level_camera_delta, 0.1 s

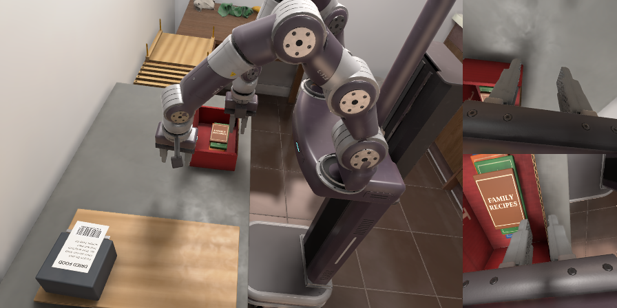R 94 656 772, 1 100 1, 100 -1 -5, 25. L -78 620 584, -5 97 22, -100 -7 6, 51. Base. Camera 1636, 8 71 70, 99 -11 0

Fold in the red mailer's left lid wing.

R499503497499500501500 L468497533507500501497 B500500500
